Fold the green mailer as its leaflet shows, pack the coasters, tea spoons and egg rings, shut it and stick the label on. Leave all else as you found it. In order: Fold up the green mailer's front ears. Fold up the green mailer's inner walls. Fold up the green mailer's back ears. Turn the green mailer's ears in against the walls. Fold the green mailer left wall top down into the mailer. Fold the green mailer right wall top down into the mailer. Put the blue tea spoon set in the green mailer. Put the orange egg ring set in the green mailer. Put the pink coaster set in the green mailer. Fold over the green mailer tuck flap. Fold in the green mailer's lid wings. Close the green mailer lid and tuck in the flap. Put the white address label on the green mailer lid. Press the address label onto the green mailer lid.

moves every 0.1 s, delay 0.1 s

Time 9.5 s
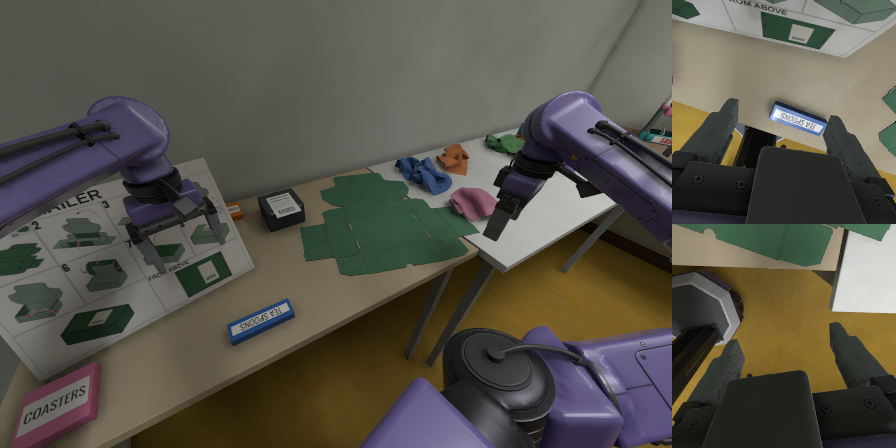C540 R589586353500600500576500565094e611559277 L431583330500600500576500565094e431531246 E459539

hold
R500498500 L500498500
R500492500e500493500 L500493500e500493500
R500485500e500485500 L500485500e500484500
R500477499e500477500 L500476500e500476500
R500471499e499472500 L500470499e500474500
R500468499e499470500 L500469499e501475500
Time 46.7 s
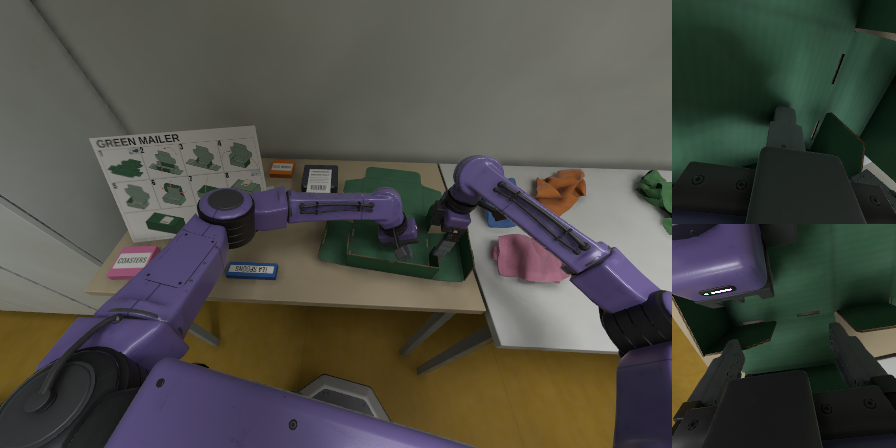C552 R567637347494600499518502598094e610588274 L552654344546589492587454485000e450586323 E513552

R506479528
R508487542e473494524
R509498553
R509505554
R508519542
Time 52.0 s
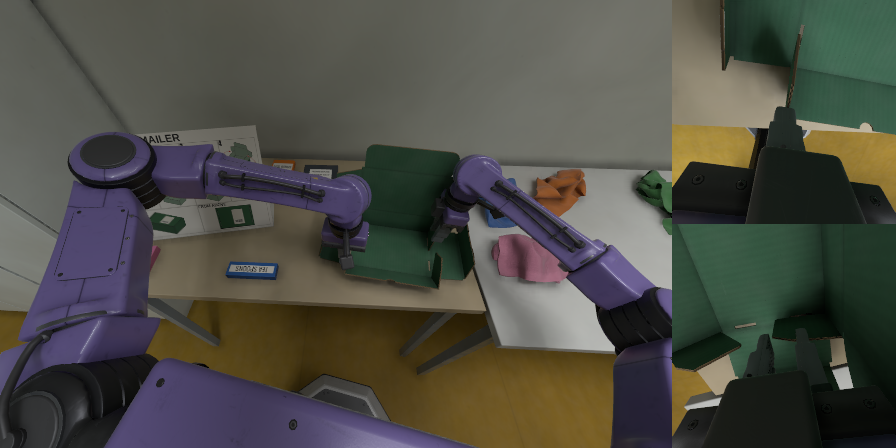C552 R568637350495600502518499598026e610588275 L504634330501600500598499482000e423558321 E513552

L506513535
R501509500497500500500 L505517531
R500508494491500501500e495503504 L503516520
R499507488487500502517 L501511509
R498510485494501501500
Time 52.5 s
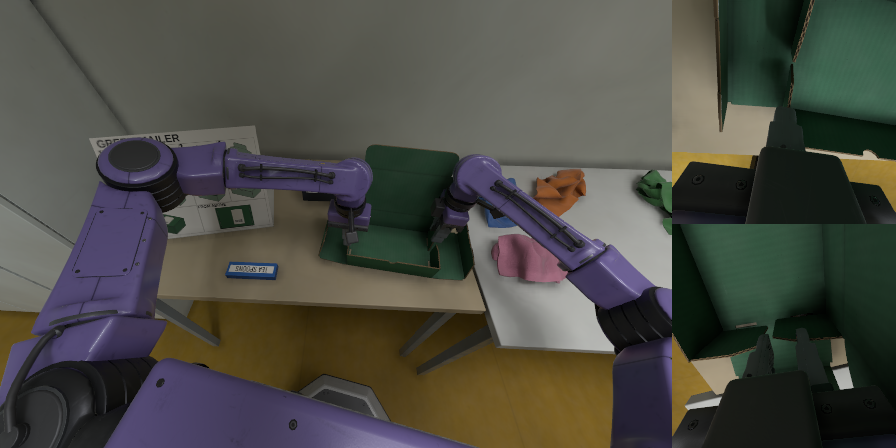C552 R568637349494600498518503598027e608588275 L507636344501600500598499482000e428562322 E513552

R498513486504501499525 L499502499
R499514492507501499500 L498487498
R500513496503500499500 L496472500499501500540e492487496
L489471512499501497540e483492495
L480483525499500494540e475503495
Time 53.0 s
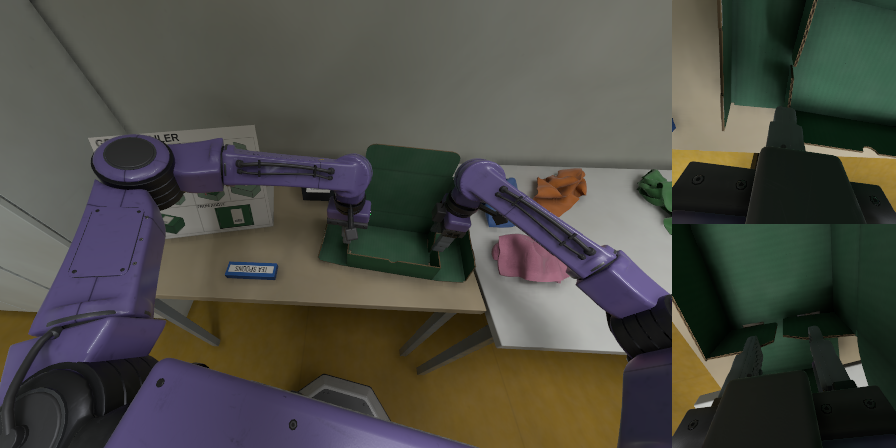C552 R567637345495600502519499598052e612588272 L505630343501600500598499481025e425559321 E513552

L474496536498499492540e472512495
L475503537498500492540e477514496
L489517526499500495516e491517500
R501513498 L504529512e504518504
L513537502
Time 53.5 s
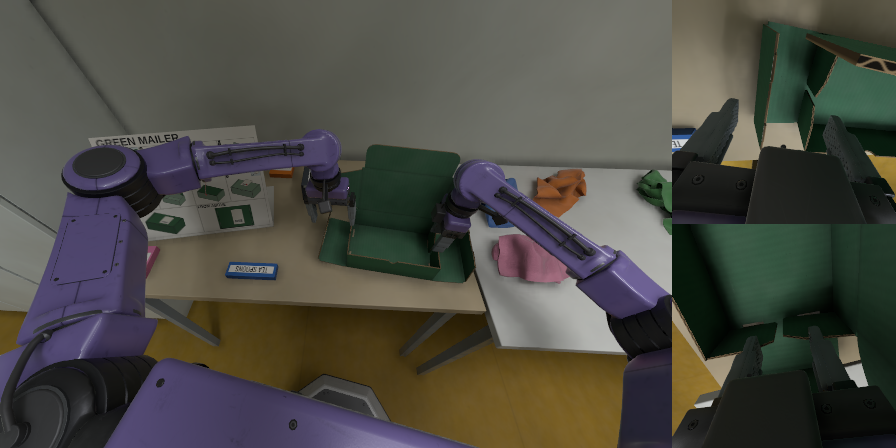C552 R567637345495600502519499598052e612588272 L497631357512599498598488482094e418565320 E513552

L513537499500500502500
L507535499501500504500
L500532501501500506500
L495527502
L494522502e499510500
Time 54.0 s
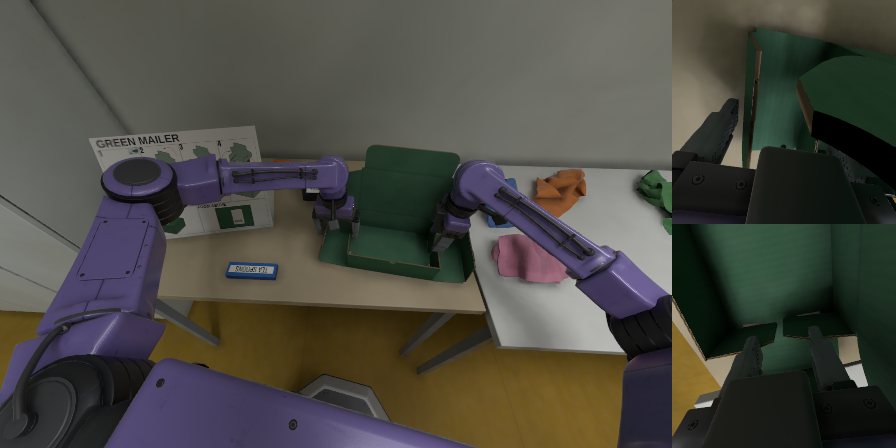C552 R567637345495600502519499598052e612588272 L500647357506600498598494481094e424571323 E513552

L496516502500500499500e494512499
L499512501500500497500e494511499
Le496505499
hold
L501501501
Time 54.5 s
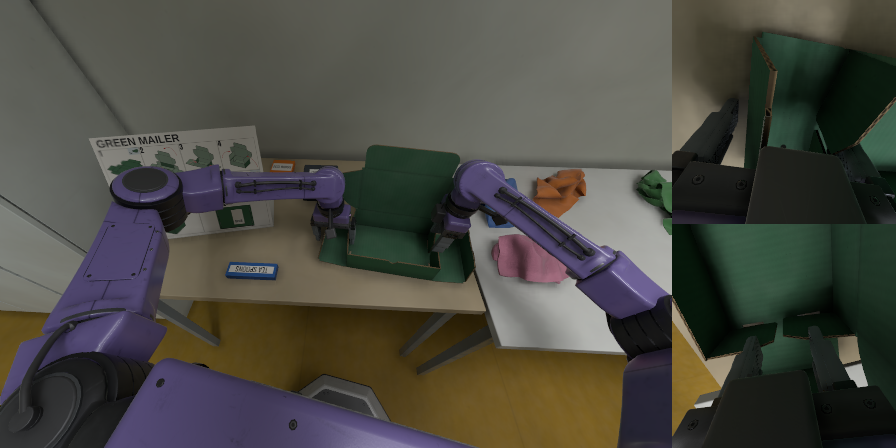C552 R567637345495600502519499598052e612588272 L498653357508600498598491481094e422574322 E513552

hold
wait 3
L502501501
hold
hold
L501501501
